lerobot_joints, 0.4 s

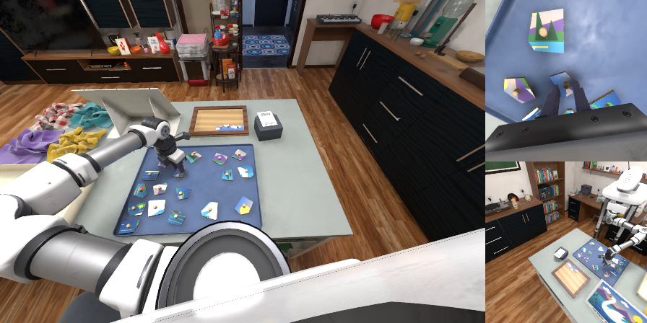R joints -73 99 104 108 85 74 10, 686 170 40, 0 0 -100, -68 -73 0, 25. Torso joints 627. Base. Camera 243 -15 611, 59 -13 -80, -21 -98 0
{"j1.pos": -73.1, "j2.pos": 99.5, "j3.pos": 103.8, "j4.pos": 108.2, "j5.pos": 85.0, "j6.pos": 73.9, "j7.pos": 9.8, "grip.pos": 23, "t1.pos": 627.5, "forward.pos": 0.0, "left.pos": 0.0, "turn_left.pos": 0.0}

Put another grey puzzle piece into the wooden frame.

{"j1.pos": -72.9, "j2.pos": 98.5, "j3.pos": 105.1, "j4.pos": 108.0, "j5.pos": 86.3, "j6.pos": 73.0, "j7.pos": 9.6, "grip.pos": 0, "t1.pos": 627.5, "forward.pos": 0.0, "left.pos": 0.0, "turn_left.pos": 0.0}
